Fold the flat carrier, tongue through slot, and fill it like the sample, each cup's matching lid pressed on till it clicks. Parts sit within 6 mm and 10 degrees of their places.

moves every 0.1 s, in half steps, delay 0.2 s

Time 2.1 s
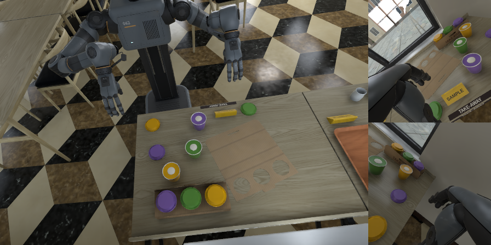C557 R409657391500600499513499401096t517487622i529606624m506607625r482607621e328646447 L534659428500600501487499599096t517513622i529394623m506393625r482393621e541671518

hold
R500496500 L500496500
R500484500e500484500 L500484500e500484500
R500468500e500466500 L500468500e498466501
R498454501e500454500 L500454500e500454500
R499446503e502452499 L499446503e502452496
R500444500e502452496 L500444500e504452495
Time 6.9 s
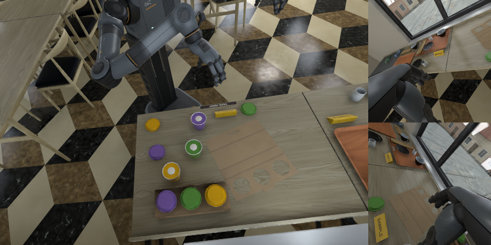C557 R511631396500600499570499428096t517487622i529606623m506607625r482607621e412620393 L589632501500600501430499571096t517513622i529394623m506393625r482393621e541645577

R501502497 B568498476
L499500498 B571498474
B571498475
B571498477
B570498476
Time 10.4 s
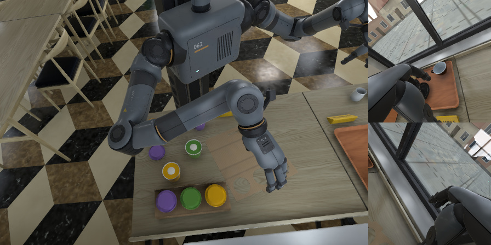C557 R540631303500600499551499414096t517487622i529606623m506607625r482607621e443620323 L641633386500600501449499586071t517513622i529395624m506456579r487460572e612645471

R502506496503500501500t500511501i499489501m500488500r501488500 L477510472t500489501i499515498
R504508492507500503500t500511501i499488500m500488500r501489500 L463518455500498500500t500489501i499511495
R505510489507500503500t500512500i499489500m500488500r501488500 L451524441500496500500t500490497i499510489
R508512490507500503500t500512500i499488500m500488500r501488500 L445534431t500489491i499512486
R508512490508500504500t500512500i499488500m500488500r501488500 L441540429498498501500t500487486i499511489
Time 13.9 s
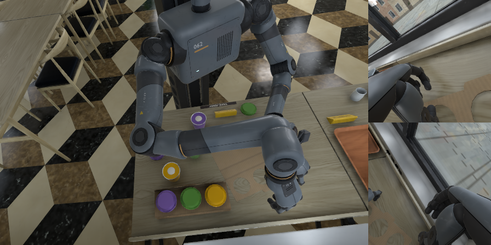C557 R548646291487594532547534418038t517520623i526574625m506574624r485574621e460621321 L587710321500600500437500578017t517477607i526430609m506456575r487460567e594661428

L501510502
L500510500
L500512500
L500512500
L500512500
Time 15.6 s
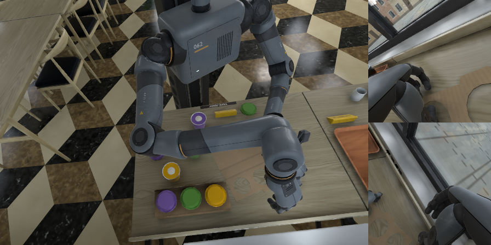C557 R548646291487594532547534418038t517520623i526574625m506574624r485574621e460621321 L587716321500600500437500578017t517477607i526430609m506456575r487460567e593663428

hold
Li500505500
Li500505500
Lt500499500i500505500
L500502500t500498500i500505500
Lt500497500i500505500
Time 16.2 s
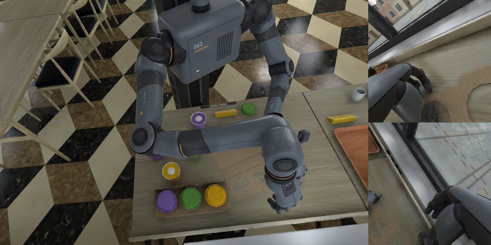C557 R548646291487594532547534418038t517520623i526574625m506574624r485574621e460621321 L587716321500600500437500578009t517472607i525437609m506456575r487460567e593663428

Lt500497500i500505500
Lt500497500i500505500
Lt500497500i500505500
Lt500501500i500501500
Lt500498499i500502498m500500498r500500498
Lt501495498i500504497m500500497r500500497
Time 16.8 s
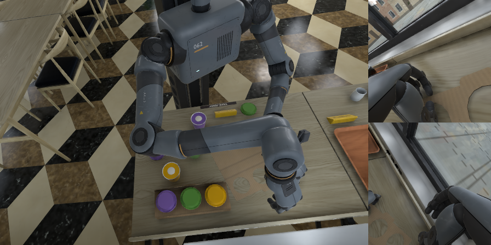C557 R548645291487594532547534418038t517520623i526574625m506574624r485574621e460621321 L587716321500600500437500578003t517469608i525444609m506456575r487460567e593663428

Lt501494498i500505497
Lt501493498i500506497m500500497r500500497
Lm500500497r500500497
Lm500500497r500500497
Li500507497m500500497r500500497
hold
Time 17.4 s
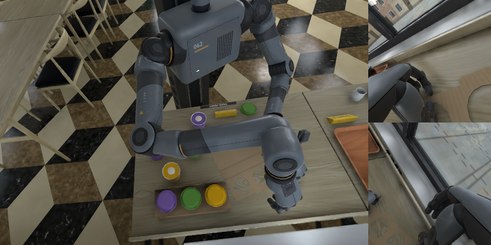C557 R548645291487594532547534418038t517520623i526574625m506574624r485574621e460621321 L587716321500600500437500578003t517469607i525444609m506456571r487460563e593663428

R504502502 L501496502499498498500m500500497r500500497
R511504505 L501488502495498496500
R517506508 L503468498489500495500m500500497r500499498
R522506512 L505448497483500492500
R526508514 L511428498474500491500
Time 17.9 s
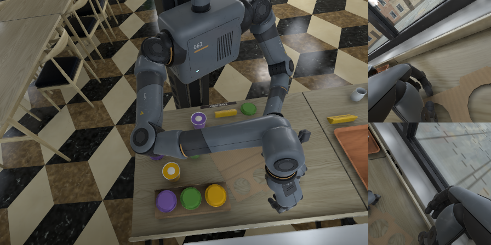C557 R549646292487594532547534418038t517520623i526574625m506574624r485574621e460621321 L587715321501600499437502577002t517469608i525444609m506456567r487460559e593663429

R527510516500498500500 L513414498469500487500m500499498r500499499
R529510514 L518406498467500486500e522492529
R529510514 L518408498467500486500e523490528
R529510514 L519410499466500484500e519492528
R529510514 L521410503466500484500e516494528
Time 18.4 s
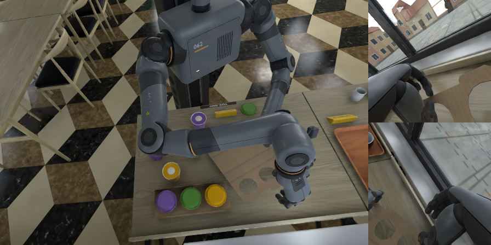C557 R556648295487594532547534419038t517520623i526574625m506574624r485574621e466622322 L590696319511596476438526574002t517469608i525445609m506455564r487458557e597662436

R526510514500498500500 L521414506467500486500e514494529
R524510515 L520420508467500486500e513494530
R522506512 L520432508469500487500e511494527
R517504508 L517446508475500488500e508496523
R512504507 L512460507480500492500e504496517
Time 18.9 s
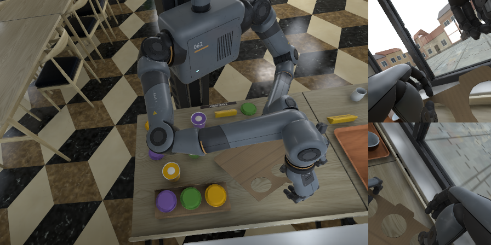C557 R564651299486594532548534419038t517520623i526574625m506574624r485574621e472623323 L596672319523582448444555562002t517469608i525445609m506455563r487458557e601660443

R507504503 L509474506487500494500
L505486504493500497500
R501500502
hold
hold
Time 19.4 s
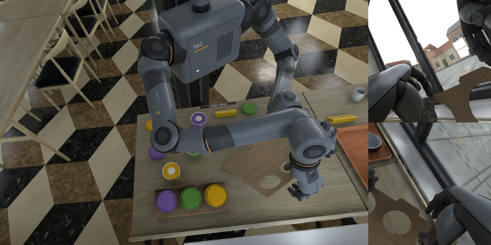C557 R567652300487594532548534419038t517520623i526574625m506574624r485574621e475623323 L599662320528571436448568552002t517469608i525445609m506455563r487458557e603659448

R504506495500490500500
R506514491500480500500
R504520495500478500500
R500524500500482500500
R496526508500490500500
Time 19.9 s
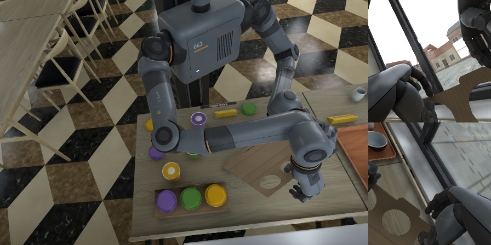C557 R567654299484594530555534424038t517520623i526574625m506574624r485574621e475623323 L599662320528571436448568552002t517469608i525445609m506455563r487458557e603659448

R492526513t500502500i500498500m500498500r500497500
R492520513t500505500i500496500m500496500r500495500
R492514510i500496500r500495500
R496508505t500504500i500496500m500496500r500495500
R498502501t500503500i500496500m500496500r500495500
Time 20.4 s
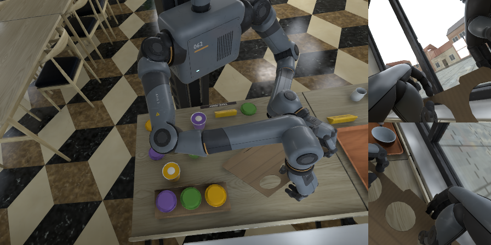C557 R566660301482594529560534428032t517523623i526571625m506571624r485571621e473626324 L599661320528571436448568552002t517469608i525445609m506455563r487458557e603659448

Rt500503500i500496500m500496500r500495500
Rt500503500i500496500m500496500r500494500
Rt500504500i500495500m500496500r500494500
Ri500495500m500496500r501494500
Rt500504500i500495500m500496500r501494500
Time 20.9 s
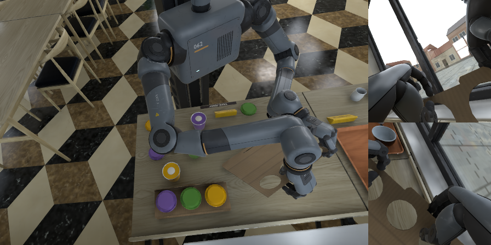C557 R566661302482594529560534428022t517527623i525565625m506566624r486563621e472626324 L599662320528571436448568552002t517469608i525445609m506455563r487458557e603659448

Rt500504500i500495500m500496500r501494500
Rt500504500i500495500m500496500r501494500
Rt500504500i500495500m500496500r500495500
Rt500504500i500495500m500496500
Rt500504500i500495500m500496500
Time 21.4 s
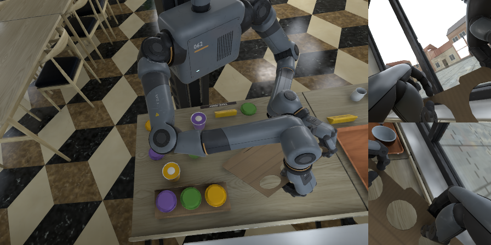C557 R566661302482594529560534428009t517533623i524557625m506559624r487554621e472626324 L599662320528571436448568552002t517469608i525445609m506455563r487458557e603659448

Rt500504500i500496500m500496500
Rt499500500i500499499m500495500 Lt501495498i500504498
Rt500502499i500497499m500501500r500498500 Lt500499499i500501499
Rt500507498i500494498m500500499r500497500 Lt500501500i500499500
Rt501512496i499492498m500500499 Lt500502500i500498500
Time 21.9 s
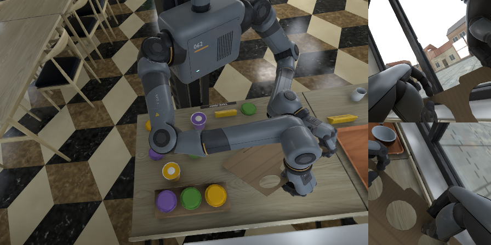C557 R566661302482594529560534428002t517535624i524554625m506553624r487551621e472626324 L599661320528571436448568552002t517469608i525445609m506455563r487458557e603659448

Rt501514496i499491497m500498499 Lt500503500i500497500
Rr500496498 Lt500503500i500497500
Lt500507501i501490500m500501505r500501504
Rm500499500 Lt500504500m500500506r500502506
Lt500501500m500500506r500502507
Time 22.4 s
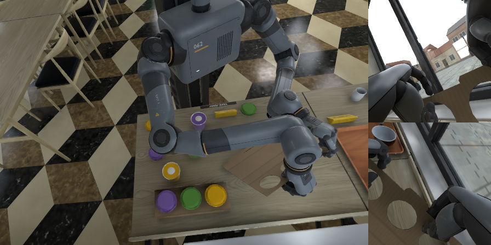C557 R566661302482594529560534428000t517537623i524553625m506553623r487550622e472626324 L599662320528571436448568552007t517472608i525442609m506455563r487458557e603659448

Lm500500506r500501506
Lm500500505r500500504
Lm500500504
hold
hold
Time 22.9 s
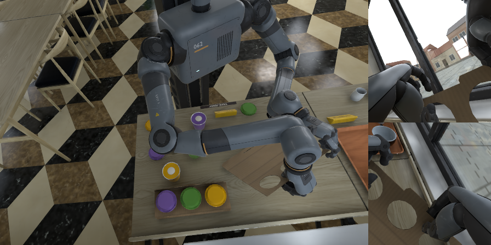C557 R566661302482594529560534428000t517537624i524553625m506552624r487549621e472626324 L599662320528571436448568552013t517474608i526433609m506456573r487460566e603659448

L496490508499502498500t500501500i500499500
L493480519502506496500t500503500i500497500
L489480534506510494500t500508500i501492500
L486488548508516490500t500512503i501487503
L487500552510522486500t500516510i501484511e532462563
L488510554512528485500t500516514i501487515e537450567
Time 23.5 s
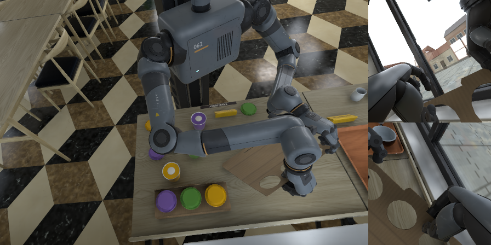C557 R566661302482594529560534428000t517537624i524553625m506552624r487549621e472626324 L598659324527571436452568555018t517477608i526430609m506456574r487460566e604658451

Rt502513496 L486518555512530482500t500517512i501488511e532446570
L486522558514530481500e527442569
R501500502 L487524559514530481500i501494501e522436565
R501500502498502501500 L487524557513530484500e518434560
R502500503498504501500 L487526552513530484500e514436550
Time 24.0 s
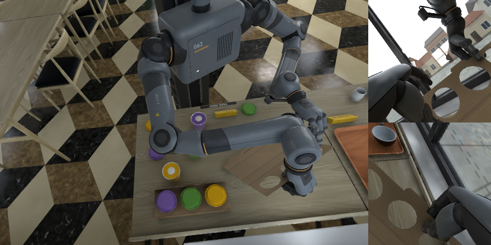C557 R566661302482594529560534428000t517537624i524553625m506552624r487549621e472626324 L594661339523575437478567571053t517502624i528408625m506456574r487460566e612645469

R503500505500506500500 L483530547513530484500
R503500508500506500500 L482534541514530481500
R503500508500506500500 L480534535514530481500
R504500507500506500500 L479536531513530484500
R504500507500508500500 L479538526513530484500
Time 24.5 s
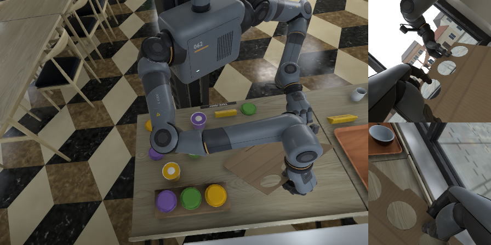C557 R566661303482594530557535425000t517537624i524552625m506553624r487550622e473626324 L590669352518579441510558581056t517503624i528405625m506456574r487460566e616630482

R503500505 L478538524515530483500
R502500503499504498500 L478538524514530481500
R501500502499504498500 L477536523512530482500
L476536521513530484500
L473538518515530483500
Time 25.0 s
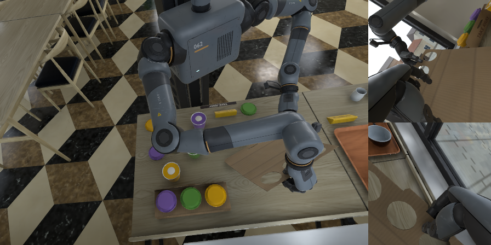C557 R567661304484594531553535423000t517537624i524552625m506553624r487550622e474627324 L584679360516583447541543580056t517503624i528405625m506456574r487460566e618622482

L473540513515530483500
R500500500 L472540509514530481500
L471540507513530484500
L473538506513528484500
L477536506513526484500
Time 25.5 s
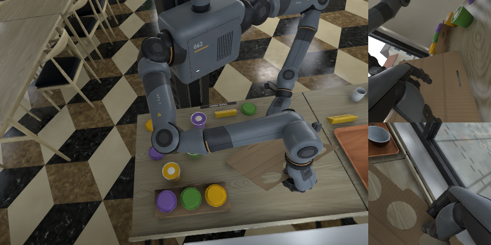C557 R567661304484594531553534422000t517537624i524552625m506553624r487550622e474627324 L577690364516587453568525569056t517503624i528405625m506456574r487460566e624615472

L484538498510522486500
L490540492508518490500
Rt503513496m500498499 L495536489507512493500
L499526488505506497500
L500514493502502499500
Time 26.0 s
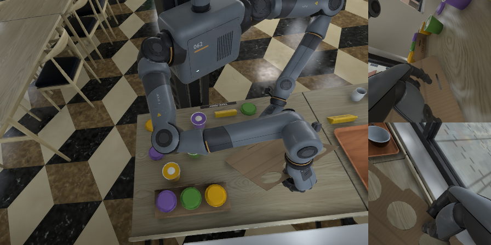C557 R567661304484594531553534422000t517537624i524552625m506553624r487550622e474627324 L572700364518589457584509554056t517503624i528405625m506456574r487460566e628612456

hold
hold
hold
L492504496502496499500
L487510492503492501500
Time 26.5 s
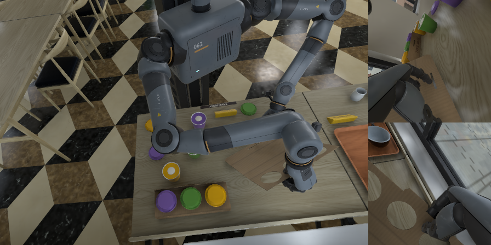C557 R567661304484594531553534422000t517537624i524552625m506552623r487550622e474627324 L572704363519589459585506552056t517503624i528405625m506456574r487460566e628613452

R500502500497500499500 L491512489
R499502503496498498500 L502512489
R499502506496498498500 L505510489
R497504507495498496500 L506510491
R495506511493500497500 L506512491
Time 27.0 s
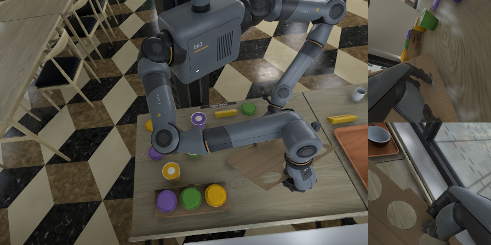C557 R567661304485594530553533422000t517537624i524553625m506552623r487550622e473627324 L570706361520590460584506555056t517503624i528405625m506456574r487460566e628615448

R493510514493500497500 L506514491
R494512516493500497500 L506516491
R494514516496500498500 L506516491t499499499
R492514517496500498500 L507516493
R492512517496500498500 L507516493
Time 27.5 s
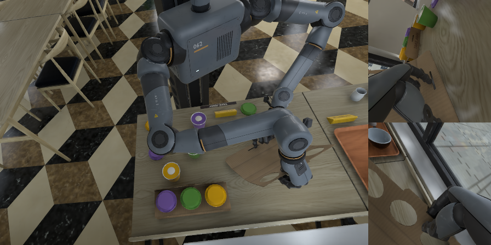C557 R566662307488596524555527421000t517538624i524553625m506552623r487549621e470630325 L571709359520590461583505555057t517504624i528405625m506456574r487460566e628617447

R496508512 Lt499498500
hold
Lt500498501
hold
hold
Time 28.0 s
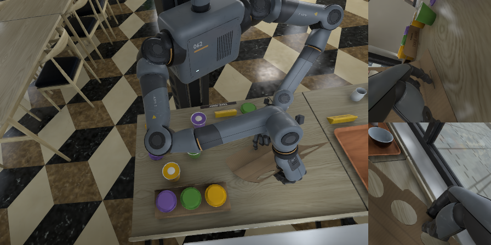C557 R564665310489597522555524420000t517538624i524553625m506552623r487549621e467632325 L572711358520590461583505555057t516504623i528404625m506456574r487460566e627619446

Le497516517
Le493526526
Lt500497501e491532530
L503504498e489534534
Le487536535
Le484538534
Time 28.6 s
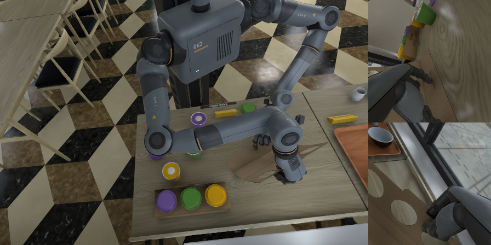C557 R564665310489597522555524420000t517538624i524553625m506552623r487549621e467632325 L572711358520590461583505555057t517504624i528405625m506456574r487460566e626624451

L503504498497500499500e483540535
Le478544539
Lt500497500e473548539
Lt499496500e469550540
Le463552539
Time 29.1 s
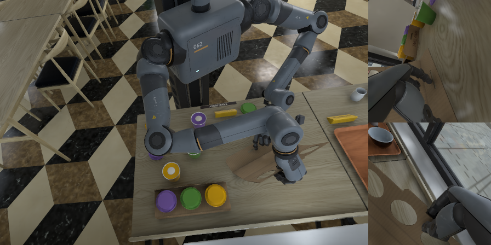C557 R564665310489597522555524420000t517538624i524553625m506552623r487549621e467632325 L572711358521590461583505555057t517504624i528405625m506456574r487460566e622631458

L503502498e456558542
Le447562540
Le436566538
L503502501e447550528
Lt501498501e473524513
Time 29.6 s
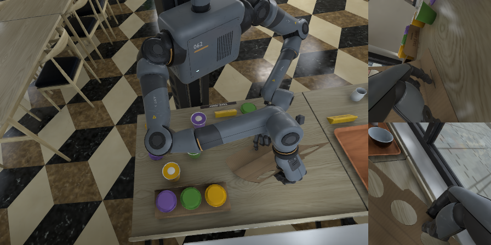C557 R564665310489597522555524420000t517538624i524553625m506552623r487549621e467632325 L572711358520590461584505555056t516502623i528405625m506456574r487460566e612646468

hold
Lt502500500
Lt502500500
Lt502501500
L500506500
L500508500t502501500
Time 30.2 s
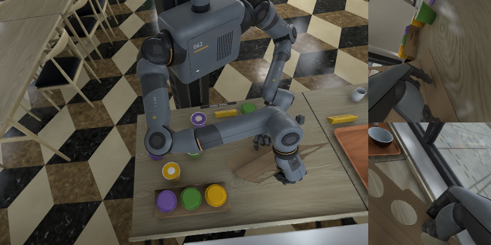C557 R564665310489597522555524420000t517538624i524553625m506552623r487549621e467632325 L572711358520590461584505555054t516501624i528405625m506456574r487460566e605652472

Lt503501500
L503510501t503501500
hold
Lt503501500
hold
Lt504502500i500499500
R502502499497500499500t502514495r500498499
R504508492491502497500t502515494i499491496
R506516487484502491500t502516494i499490496m500497499 Lt504502500
